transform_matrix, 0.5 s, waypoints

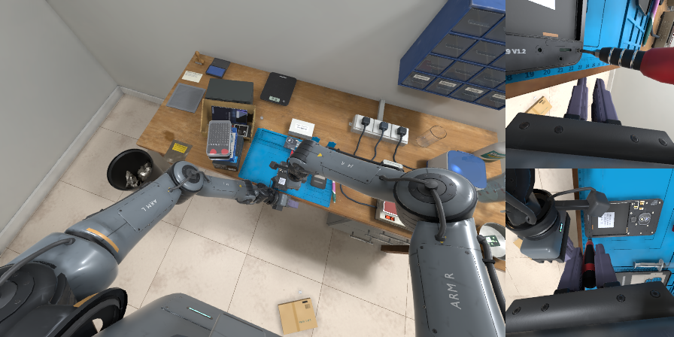R 488 -51 100, 0 0 -100, 99 16 0, 19. L 435 -109 -13, 15 -80 -59, -6 -60 80, 12. Camera 213 19 886, 34 12 -93, 34 -94 0
right matrix: -0.159 0.987 -0.003 0.488 0.987 0.159 0.002 -0.051 0.002 -0.003 -1.000 0.100; gripper: 0.019
left matrix: 0.986 -0.059 0.154 0.435 0.088 -0.599 -0.796 -0.109 0.139 0.799 -0.586 -0.013; gripper: 0.012

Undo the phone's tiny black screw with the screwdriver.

right matrix: -0.793 0.609 -0.004 0.487 0.609 0.793 0.002 -0.051 0.004 0.000 -1.000 0.096; gripper: 0.000
left matrix: 0.986 -0.058 0.154 0.435 0.088 -0.599 -0.796 -0.108 0.139 0.798 -0.586 -0.013
